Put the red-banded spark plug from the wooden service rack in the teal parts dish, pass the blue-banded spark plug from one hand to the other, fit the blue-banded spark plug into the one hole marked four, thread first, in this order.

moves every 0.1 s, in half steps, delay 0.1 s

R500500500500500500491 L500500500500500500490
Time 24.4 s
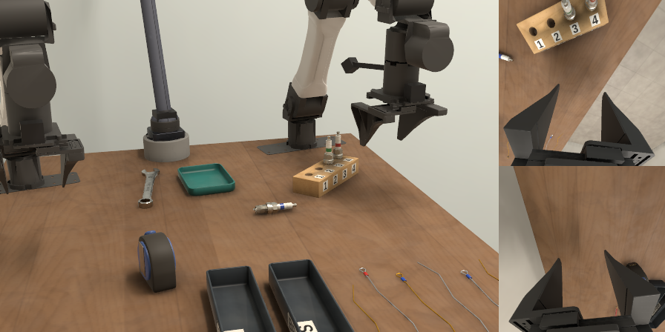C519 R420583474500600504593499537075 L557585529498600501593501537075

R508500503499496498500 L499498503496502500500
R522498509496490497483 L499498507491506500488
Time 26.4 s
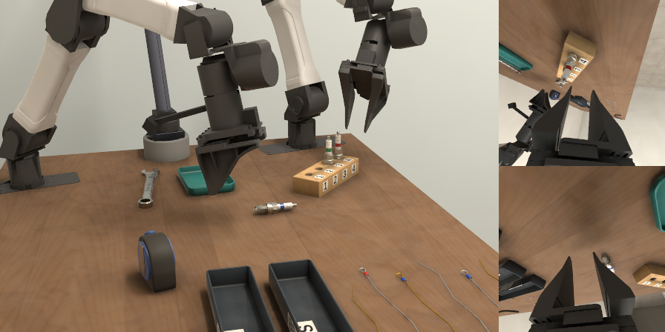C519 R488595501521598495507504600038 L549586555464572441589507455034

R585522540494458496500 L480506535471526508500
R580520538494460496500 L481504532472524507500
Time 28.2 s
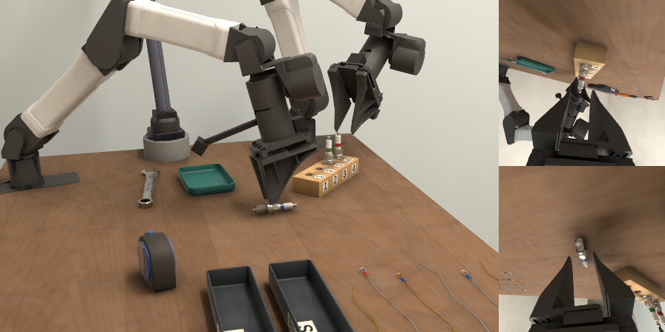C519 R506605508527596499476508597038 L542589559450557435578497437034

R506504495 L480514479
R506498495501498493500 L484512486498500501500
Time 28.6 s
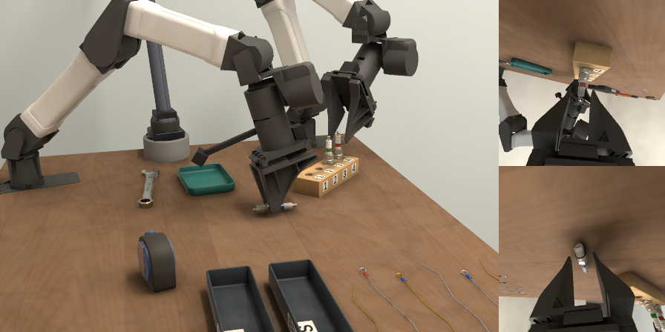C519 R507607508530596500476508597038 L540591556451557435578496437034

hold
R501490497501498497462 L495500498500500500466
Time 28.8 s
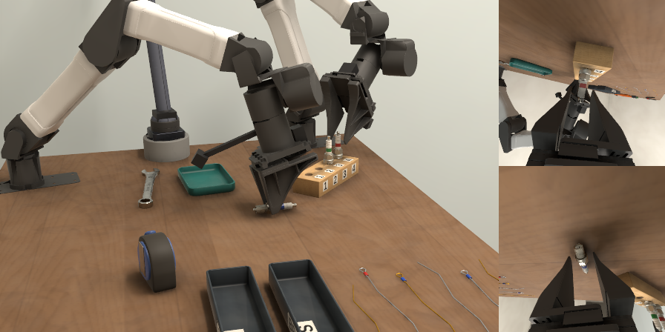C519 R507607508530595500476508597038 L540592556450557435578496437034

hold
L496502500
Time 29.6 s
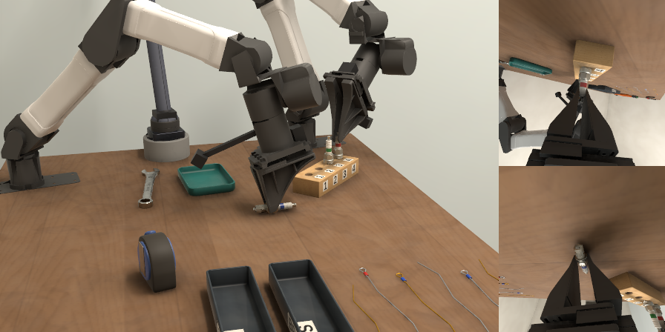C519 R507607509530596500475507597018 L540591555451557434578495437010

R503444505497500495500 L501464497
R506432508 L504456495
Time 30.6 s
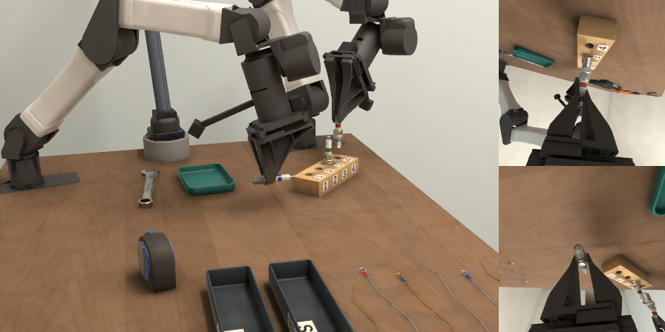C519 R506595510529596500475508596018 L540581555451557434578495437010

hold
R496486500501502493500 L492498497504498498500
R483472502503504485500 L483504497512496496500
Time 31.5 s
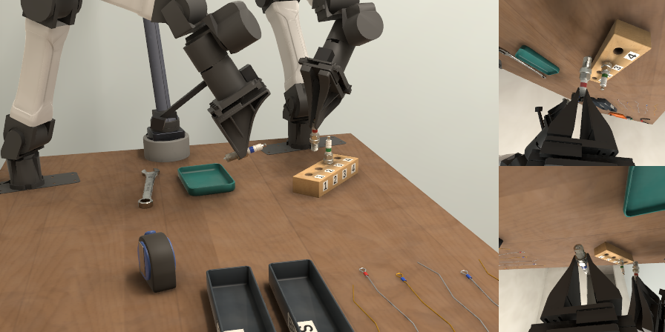C519 R492581514558581504482507598018 L525584553458577453584513447010

R431444524511506461500 L436500476537486497500
R431444524510506459500 L435502479538486496500
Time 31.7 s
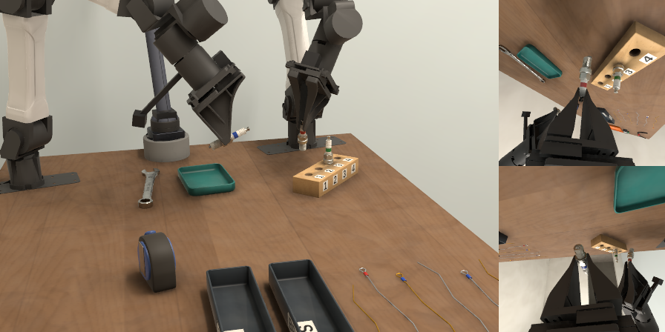C519 R484575517570571506485505599018 L518585551461585464587521455010

R433440523510506459500 L434506480538486496500
R435438522509506457500 L433510483541486497500
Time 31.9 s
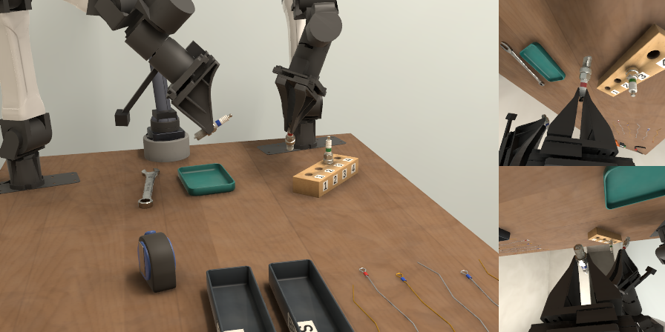C519 R479571518576564507487504599018 L513586550463588471588524460010

R438438520510506459500 L434516484541486497500
R444446517508504462500 L434522484541488497500
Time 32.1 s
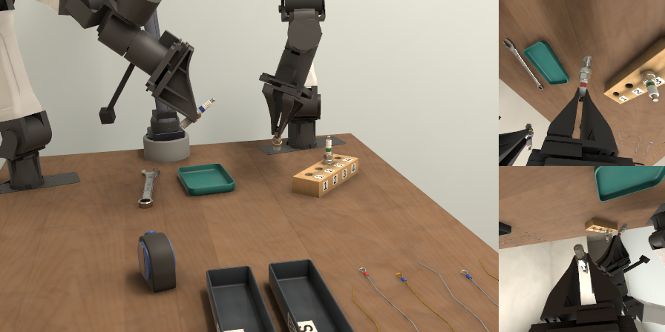C519 R471564521586551507491502600018 L505588548465592484590529469010

R456458516507502470500 L433524483542488499500
R470470511505502479500 L433524483544488498500
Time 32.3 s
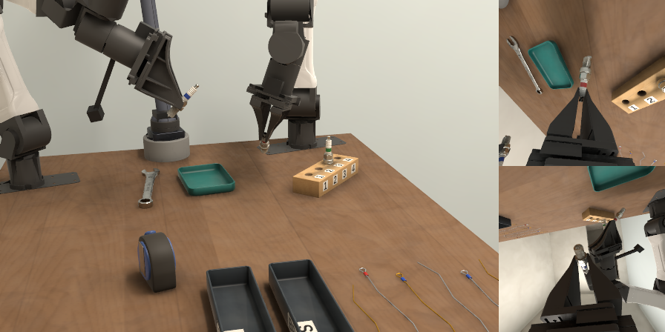C519 R468562522589545507491502600018 L501590547465594493591532475010

R483482506503502487500 L431522484544486498500
L429522485545486500500
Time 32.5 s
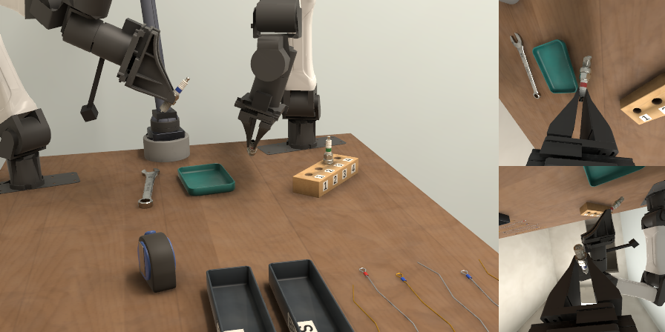C519 R466560522590542507492501600018 L495592545467594504593534483010

L427522485545486500500
L429524485545486500500
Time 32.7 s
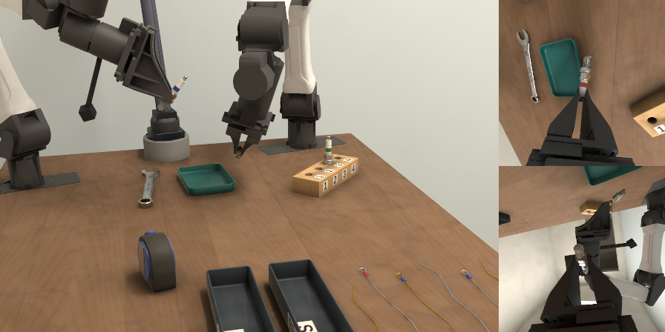C519 R466560522591542507492501600018 L489594543467593516593535492010

L430522486545488500500
L436520490541488501500
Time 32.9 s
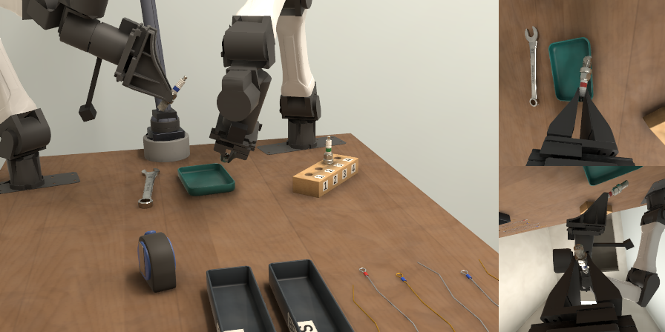C519 R466560522591542507492501600018 L481597541466589530594535502010

L447514493534490501500
L461508498525492501500
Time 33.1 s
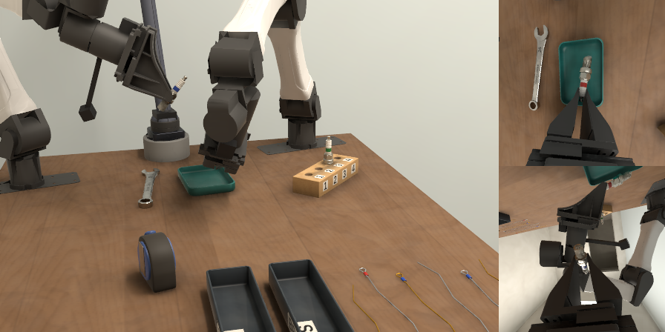C519 R466560522591542507492501600018 L477599540466586536594534508010

L476504501
hold
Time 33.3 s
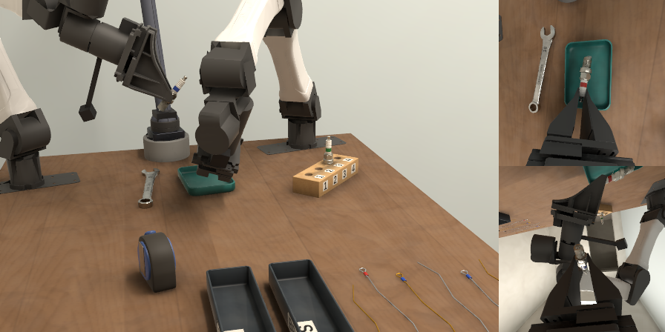C519 R466560522591542507492501600018 L476599540465586538594534510010

hold
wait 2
L491504505
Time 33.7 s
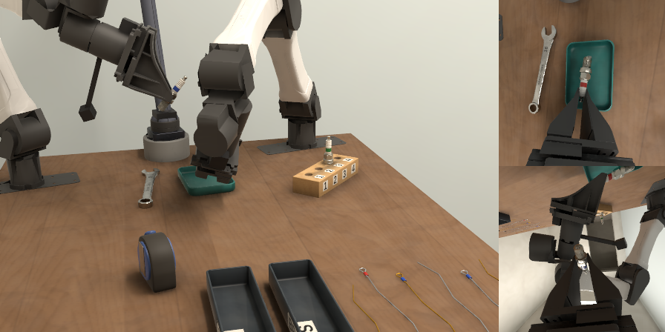C519 R466560522591542507492501600018 L476599540465586538594534510010

L492510506504498503500
L492514506500498504500
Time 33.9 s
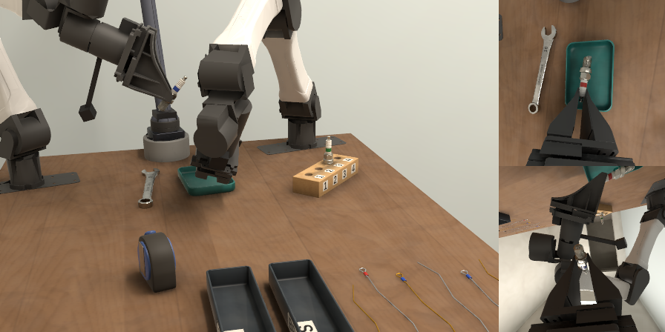C519 R466560522591542507492501600018 L476600540465586538594534510010

L492516511500498504500
L493516513501498506500
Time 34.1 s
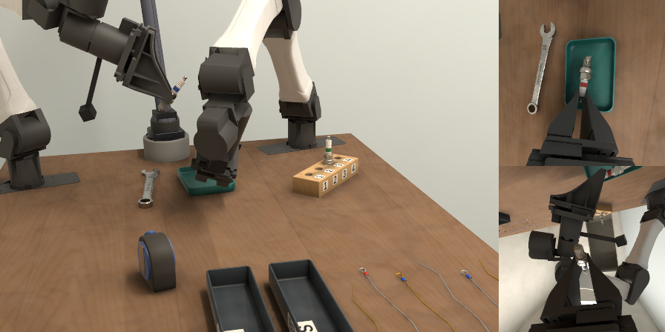C519 R466560522591542507492501600018 L476602540465586537593534510010

L492516511
L491512509
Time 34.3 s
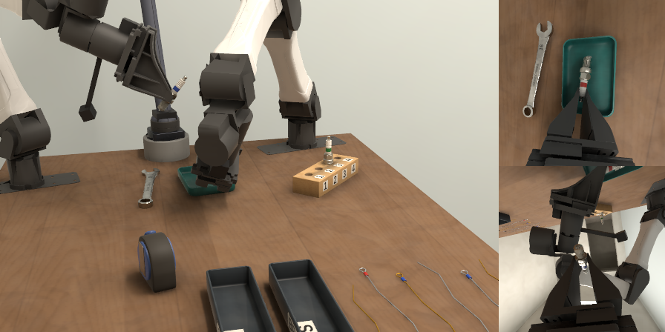C519 R466560522591542507492501600018 L475605541464585537593535510010

L493508508500498504511
hold
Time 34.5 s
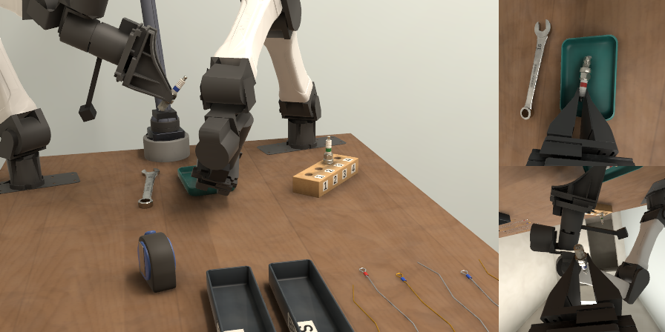C519 R466560522591542507492501600018 L475605542462585537592537511021

R503492501
hold
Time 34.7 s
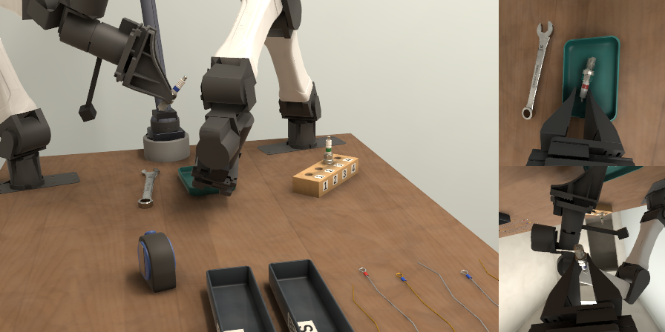C519 R466560523591542507492501600018 L475605542462585537592537511021

hold
hold
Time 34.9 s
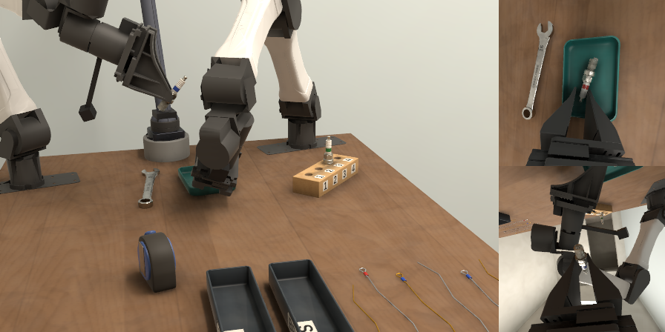C519 R466560522591542507492501600018 L475605542462585537592537511021

hold
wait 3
L503486496498500501500
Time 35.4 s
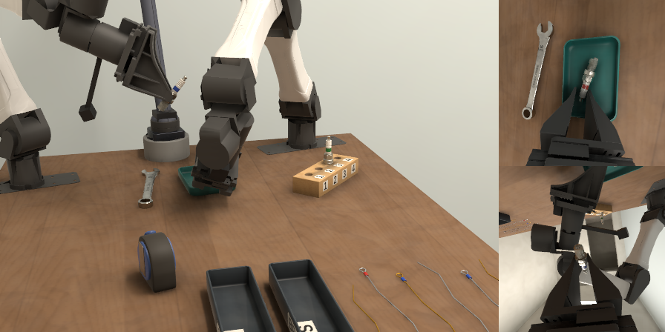C519 R466560522591542507492501600018 L475605542462585537592537511021

L508466489496500502500
L517446489492502502500
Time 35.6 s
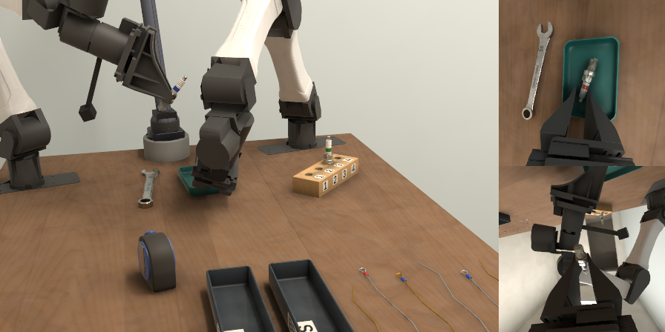C519 R466560522591542507492500600018 L475604542462584538592537511021

L534434487487502502513
L562434498484506504500
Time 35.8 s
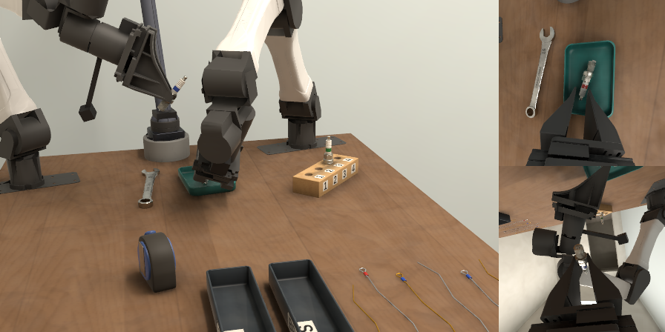C519 R466560522591542507492500600018 L478599541462585537592537510025

R504494500 L588444509479510504500
R515502508501500493500 L607454520477514503500
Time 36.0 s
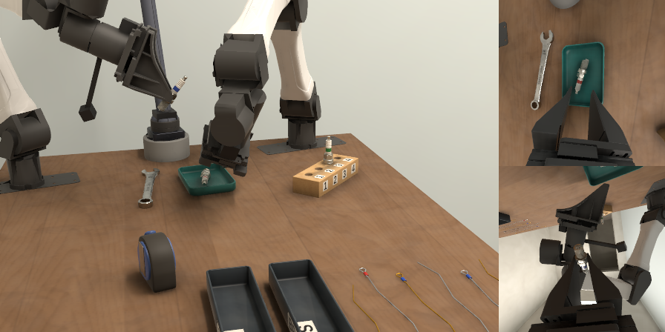C519 R466560523591541507492500600018 L488593542461587531592540503034

R530510514503502489500 L617460526477516503500
R554516526504502482500 L619462527475518504500
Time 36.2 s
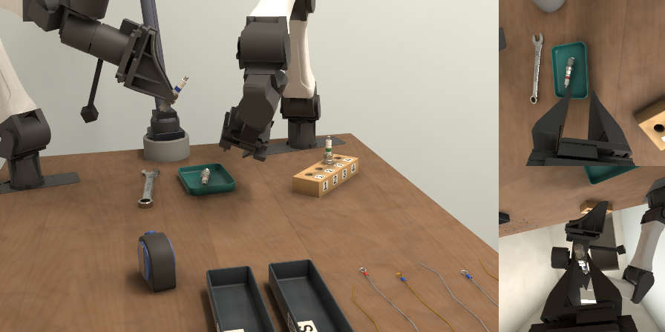C519 R468561524592539507493500600018 L496590543462588527591541497034

R576516535507504474500 L619464527474518502500
R592514543508504467500 L612460526474518502500
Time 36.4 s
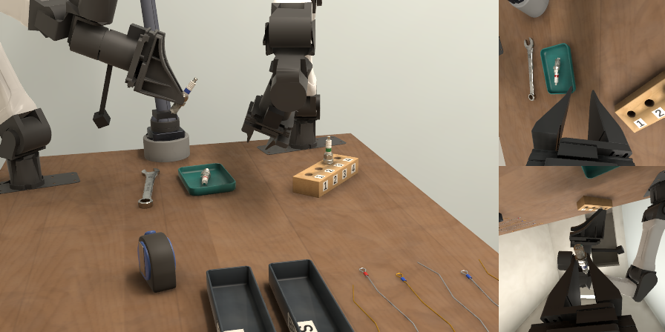C519 R477563528595530506494497600018 L509586545462590520590541486034

R595512546508506462500 L599458523472518503500
R596512547510506461500 L570450514469518505500
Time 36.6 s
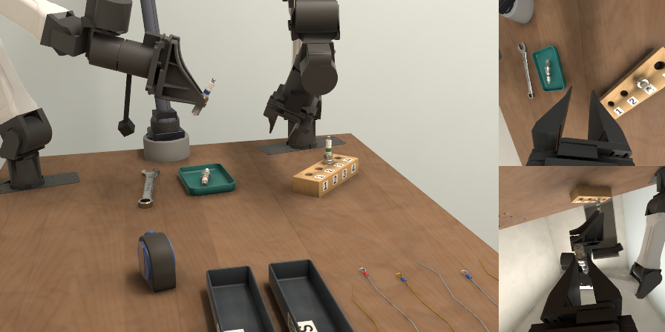C519 R486565532598518505496496600018 L518582546461591514588541477034

R594510548510506461500 L539446507467520506500
R594504548509504460500 L509440500465520507500
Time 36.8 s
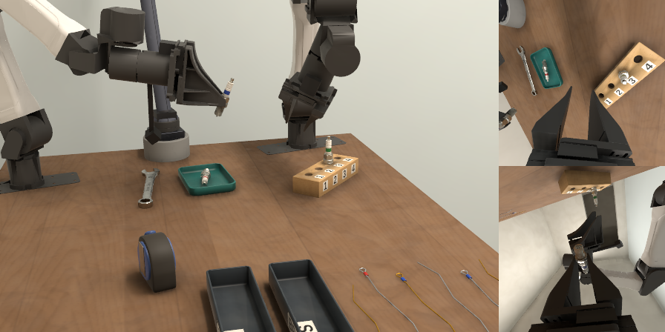C519 R493566535599509503497493600018 L521579547461592509587540470034

R589496547507504461500 L487434493462522508500
R570496536504502469500 L478430489459522508500
